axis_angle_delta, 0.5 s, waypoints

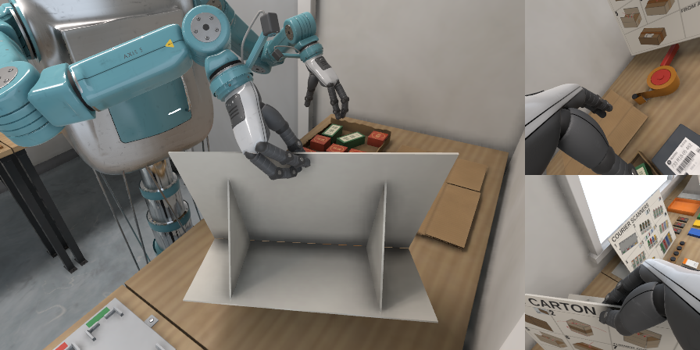R 608 26 381, 41 61 -68, 51 -77 -37, 0, tips 15 40 123, 21 51 125, 3 54 124. L 345 390 266, 0 0 -100, -100 0 0, 96, tips 15 12 123, 21 -106 124, 4 -106 125. Base. Camera 897 -276 645, -65 51 -57, 65 76 -6

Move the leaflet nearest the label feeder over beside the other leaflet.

right position: 7.2 -1.3 -1.7; rotation: -0.03 -0.01 -1.00 20.6; gripper: 0.0; thumb: 0.6 2.9 -1.5; index: -0.2 -2.2 -1.2; middle: 0.1 -1.1 -0.6
left position: 0.0 0.0 0.0; rotation: -0.83 -0.54 -0.14 0.1
